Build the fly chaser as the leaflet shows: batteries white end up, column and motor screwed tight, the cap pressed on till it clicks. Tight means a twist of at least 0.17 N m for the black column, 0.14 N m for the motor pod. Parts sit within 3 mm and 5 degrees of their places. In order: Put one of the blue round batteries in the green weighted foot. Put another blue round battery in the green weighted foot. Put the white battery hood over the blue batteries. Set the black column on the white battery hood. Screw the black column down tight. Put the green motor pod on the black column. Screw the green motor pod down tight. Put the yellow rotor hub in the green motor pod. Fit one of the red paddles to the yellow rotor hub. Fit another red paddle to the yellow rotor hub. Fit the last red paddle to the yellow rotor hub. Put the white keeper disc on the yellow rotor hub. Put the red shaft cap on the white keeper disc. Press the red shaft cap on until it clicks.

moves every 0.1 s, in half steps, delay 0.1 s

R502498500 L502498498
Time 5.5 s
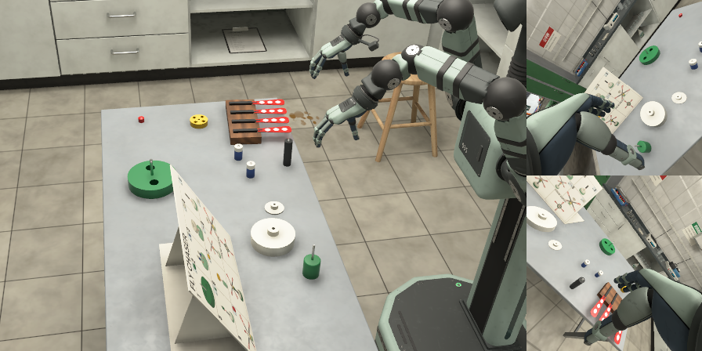C538 R557749695500600500401500484081t513490603i518589604m503590605r489590602e629684660 L552738594500600500599500517081t513510603i518411604m503411605r489410602e635687563

R502496498 L502496500
R502488498e498490500 L502488500e498490502
R502476498e498476500 L504476500e498478500
R504464500e496464500 L504464498e496464498
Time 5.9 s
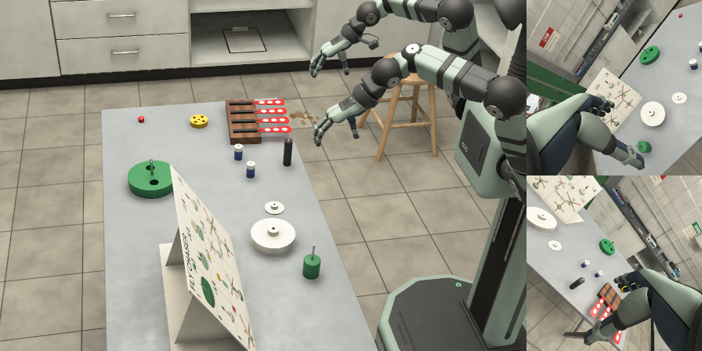C538 R557748695500600500401500484081t513490603i518589604m503590605r489590602e629683660 L552737594500600500599500517081t513510603i518411604m503411605r489410602e635687563

R504456500e496458500 L504456498e498460500
R502446500e500456502 L502446498e500456504
R502444498e502456502 L502444500e499456506
R502450498e500456500 L502450500e498458504
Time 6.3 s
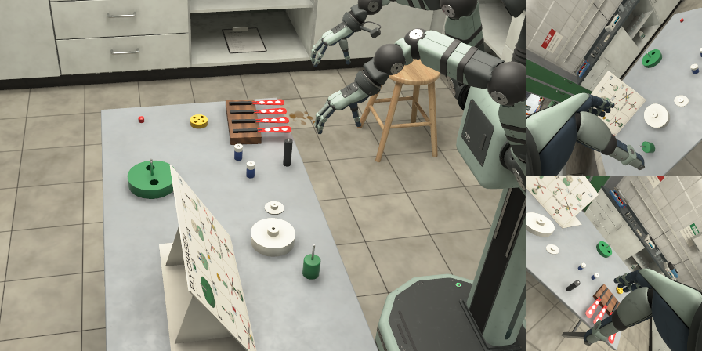C538 R557738695500600500401500484081t513490603i518589604m503590605r489590602e629675660 L552726593500600500599500517081t513510603i518411604m503411605r489410602e635678563

R502454498e498458500 L502456500e498458502
R502456500e498458502 L502458498e498458502
R502458500e496458500 L502458498e498460500
R502458500e496458500 L504458498e498458500
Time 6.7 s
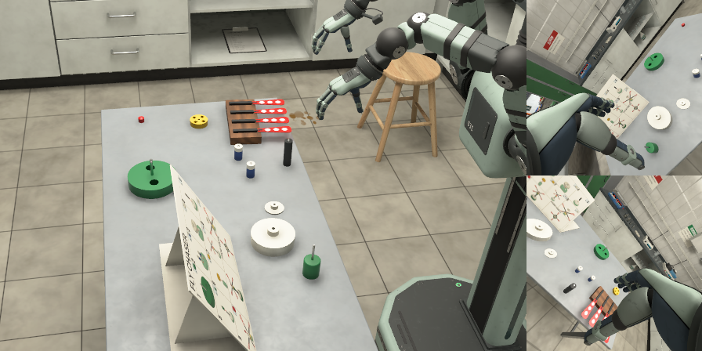C538 R557728695500600500401500484081t513490603i518589604m503590605r489590602e630665660 L552717594500600500599500517081t513510603i518411604m503411605r489410602e635669564

R504456498e498458500 L504456500e498458500
R504454498e498456500 L502454500e498458502
R504454498e498458500 L502454498e496458502
R502454500e496458500 L502456498e496458500
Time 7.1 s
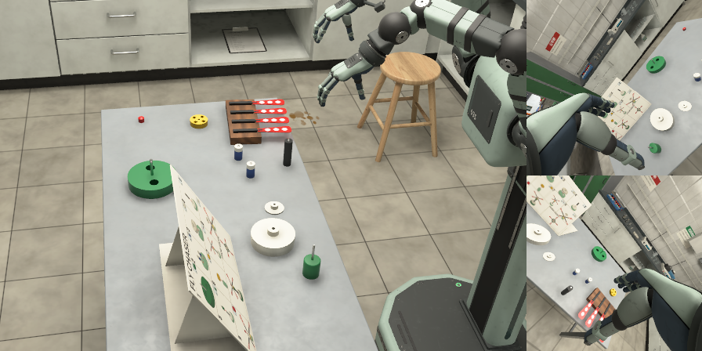C538 R557719695500600500401500484081t513490603i518589604m503590605r489590602e630656660 L552708594500600500599500517081t513510603i518411604m503411605r489410602e635660564

R502456500e496458502 L502458498e496458500
R502458498e498458502 L504458500e498458500
R502458498e498458502 L504456500e498458502
R502456500e496458500 L504456500e498458502
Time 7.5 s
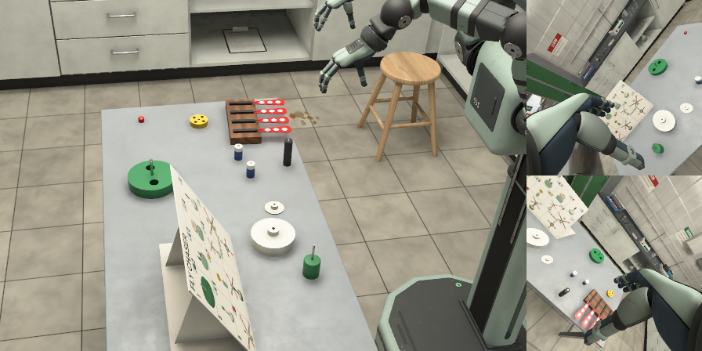C538 R557710695500600500401500484081t513490603i518589604m503590605r489590602e630647660 L552699594500600500599500517081t513510603i518411604m503411605r489410602e635651564

R504456500e496458500 L502456498e496458502
R502460498e496458500 L502458498e496460500
R502468498e492462499 L502468498e494462495
R502480498e492474499 L504480498e494474495
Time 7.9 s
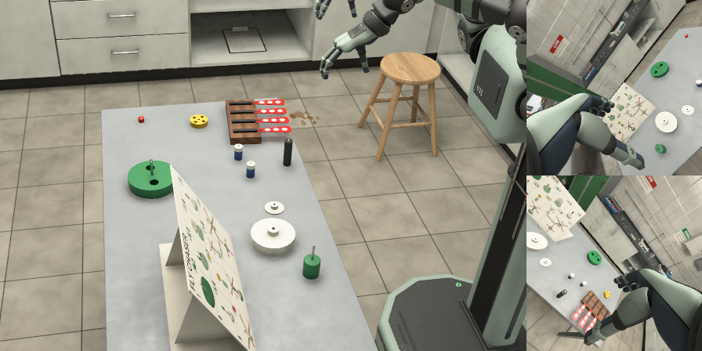C538 R557702695499600500401499484081t513490603i518589604m503590605r489590602e629638660 L552690594500600500599500517081t513510603i518411604m503411605r489410602e635642564

hold
hold
R502496500 L502498500
hold
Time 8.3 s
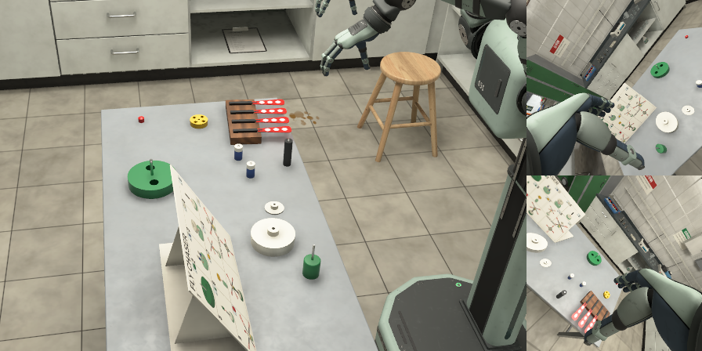C538 R557701695500600500401500484081t513490603i518589604m503590605r489590602e629635660 L552689593500600500599500517081t513510603i518411604m503411605r489410602e635638563

R504496500
hold
Rr500498500
Ri501500500m501500500r500479500
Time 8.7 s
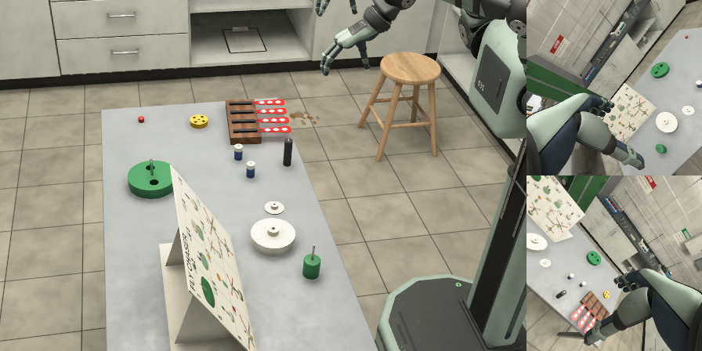C538 R557700695500600500401500484081t513490603i518589604m503590605r489590602e629635660 L552688594500600500599500517081t513510603i518411604m503411605r489410602e635638563

Ri502500500r501453487
Rm502500500r502449465
Rr502466454
Rr501489468
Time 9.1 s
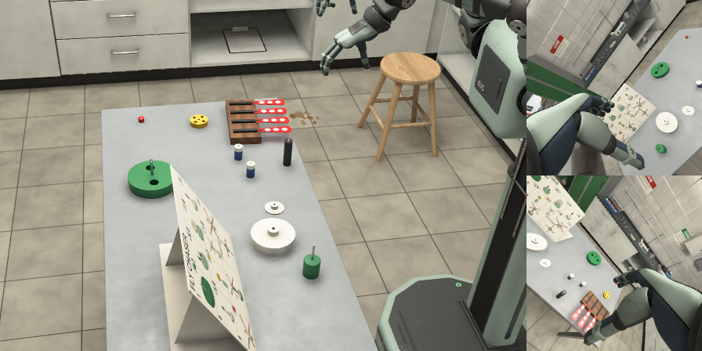C538 R557700695500600500401500484081t513490603i520589604m505590605r491539581e629635660 L552688594500600500599500517081t513510603i518411604m503411605r489410602e635638563

Rr501498485
Rr500500495
hold
B504496502
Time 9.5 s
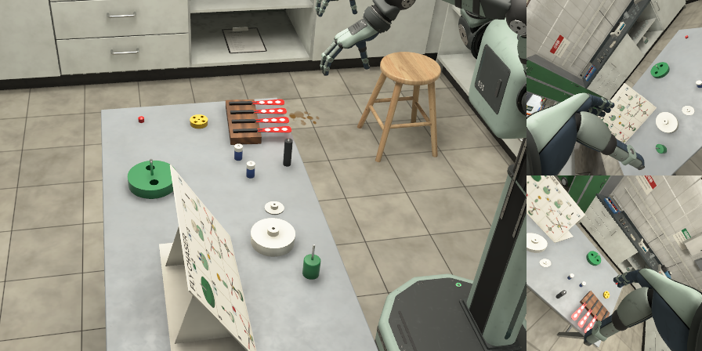C538 R557700695500600500401500484081t513489603i520589604m505590605r492534556e629635660 L552688594500600500599500517081t513510603i518411604m503411605r489410602e635638563

B510490505
B517482509
B524476513
B530469516
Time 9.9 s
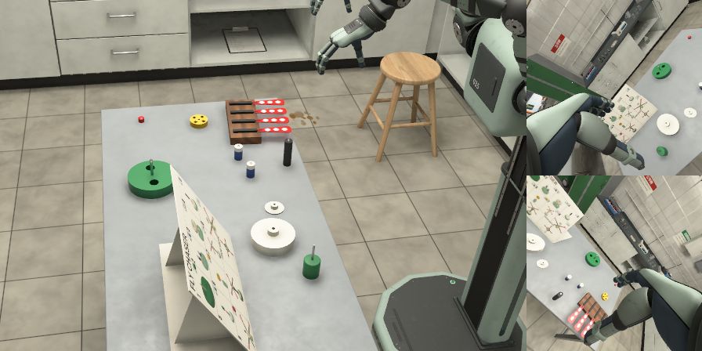C538 R551700696499600500402499482081t513489603i520589604m505590605r491534555e624635662 L548688594500600500598500519081t513510603i518411604m503411605r489410602e631638566

B536464519
B541460521
B545456524
B547453525
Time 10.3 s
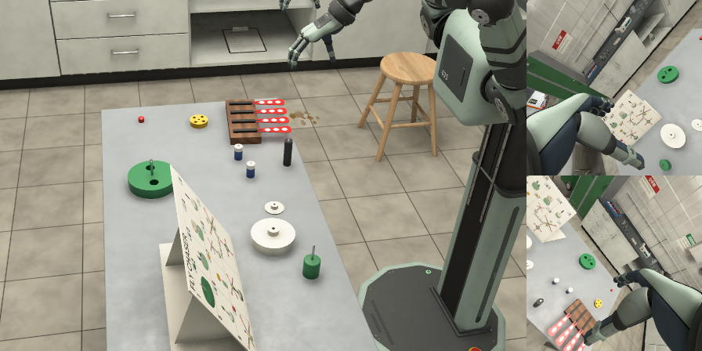C538 R528700701500600500403500477081t513489603i520589604m505590605r491534555e605635671 L531688600500600500597500524081t513510603i518411604m503411605r489410602e618639575

B549451526
B551450527
B551450527
B550450527
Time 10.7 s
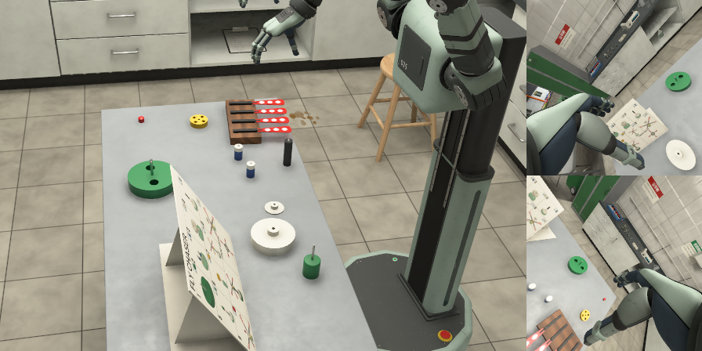C538 R499700706500600500405500469081t513489603i520589604m505590605r491534555e579635682 L510688605500600500595500532081t513510603i518411604m503411605r489410602e599638586

B549452526
B545455524
B542459521
B536463519
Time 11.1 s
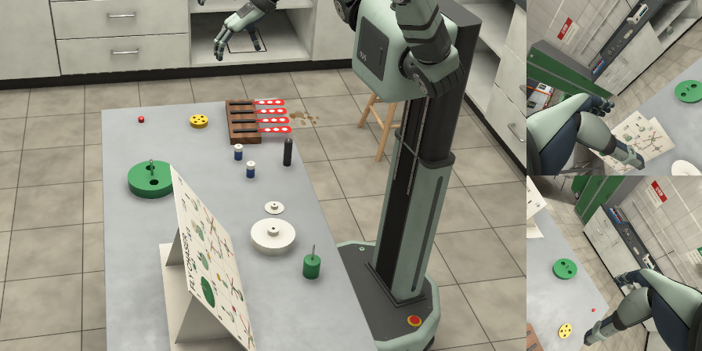C538 R470700709500600500407500462081t513489603i520589604m505590605r491534555e552635690 L488689609501600500592499539081t513510603i518411604m503411605r489410602e579638597

B531469517
B525475514
B519481510
B512488506
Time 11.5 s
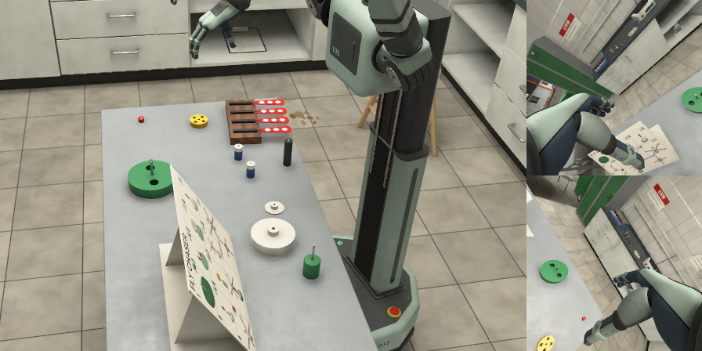C538 R454700709500600500409500459081t513489603i520589604m505590605r491534555e534634694 L476689610501600500591499542081t513510603i518411604m503411605r489410602e565638602

hold
hold
hold
R508508497500498500500t500503501i500494501m500497500 B500500500
